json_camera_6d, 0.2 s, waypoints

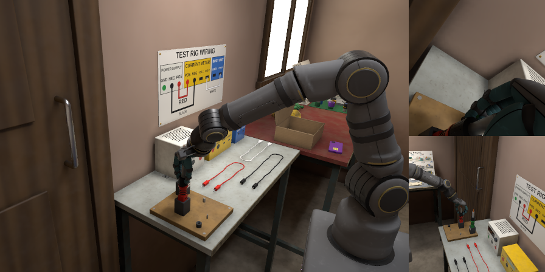R -58 117 824, -5 93 37, -55 -33 77, 21, tips 13 22 104, 20 56 105, 5 56 105. Base. Camera 559, 5 -92 -38
{"arm": {"position": [-0.058, 0.117, 0.824], "rotation": [-0.834, 0.166, -0.526, -0.549, -0.333, 0.766], "gripper": 0.021, "thumb": [0.013, 0.022, 0.104], "index": [0.020, 0.056, 0.105], "middle": [0.005, 0.056, 0.105]}, "base": [0.000, 0.000, 0.000]}

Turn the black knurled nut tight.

{"arm": {"position": [-0.058, 0.116, 0.824], "rotation": [-0.946, -0.171, 0.275, 0.319, -0.349, 0.881], "gripper": 0.006, "thumb": [0.014, 0.029, 0.103], "index": [0.020, 0.052, 0.104], "middle": [0.006, 0.053, 0.104]}, "base": [0.000, 0.000, 0.000]}
